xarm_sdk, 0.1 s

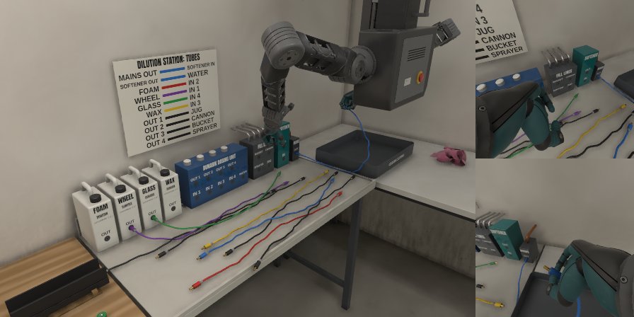R 345 -316 277, -8 50 -86, 99 -6 -13, 1, tips 20 36 106, 18 59 108, 6 46 63, -10 44 56. L 300 286 256, -20 -41 -89, -98 10 17, 10, tips 17 -29 106, 18 -65 108, 7 -44 74, -10 -40 66. Base. Camera -599 1339 789, 68 -62 -39, -68 -73 -3
right.set_servo_cartesian([344.9, -316.4, 277.0, -171.7, -29.5, 82.1])
right.set_gripper_position(11)
right.move_thumb(20.3, 36.2, 106.1)
right.move_index(18.4, 59.2, 107.7)
right.move_middle(6.4, 45.7, 62.6)
right.move_ring(-10.1, 43.5, 55.8)
left.set_servo_cartesian([300.1, 285.6, 256.2, 169.1, -24.8, -91.3])
left.set_gripper_position(89)
left.move_thumb(17.2, -29.3, 106.4)
left.move_index(18.0, -65.0, 108.1)
left.move_middle(6.6, -43.7, 73.8)
left.move_ring(-10.1, -40.0, 65.6)
base.move(0.0, 0.0, 0.0)

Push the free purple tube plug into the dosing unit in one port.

right.set_servo_cartesian([337.8, -343.0, 275.7, -170.1, -28.1, 84.8])
right.set_gripper_position(0)
right.move_thumb(20.3, 45.3, 101.8)
right.move_index(19.9, 50.1, 102.7)
right.move_middle(6.4, 45.7, 62.7)
right.move_ring(-10.6, 43.5, 55.3)
left.set_gripper_position(88)
left.move_thumb(17.3, -29.3, 106.4)
left.move_middle(6.6, -43.8, 73.9)
left.move_ring(-10.1, -40.0, 65.7)
